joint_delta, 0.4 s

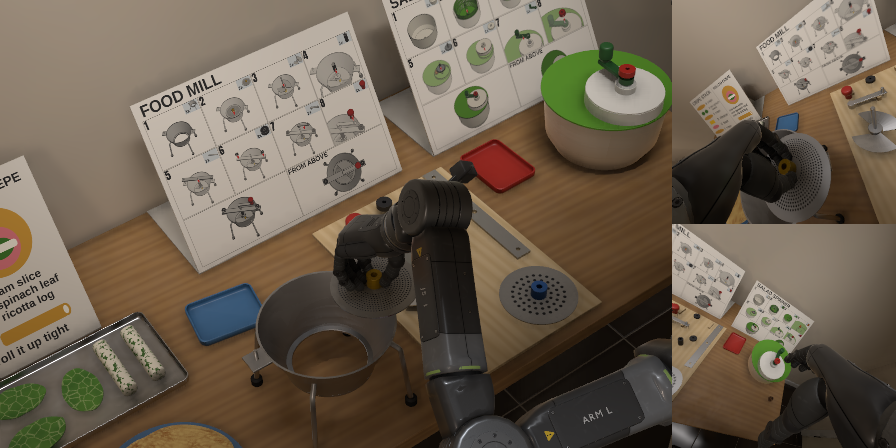R joints 138 14 -70 82 -90 111 -112, 436 -10 442, 0 0 -100, 100 0 0, 96, tips 15 -12 123, 21 106 124, 4 106 125, -13 107 122, -28 104 102. L joints 146 94 -106 111 71 -93 41, 404 524 220, 1 0 -100, -87 -50 -1, 14, tips 16 -31 124, 21 -61 126, 4 -60 125, -12 -54 122, -28 -57 109. Torso joints 196. Base. Camera -566 945 1350, 67 -26 -70, -41 -91 -6

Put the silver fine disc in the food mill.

L489534517372591582206486t501490497i500507498m500504498r500499500l500500500 B500500500
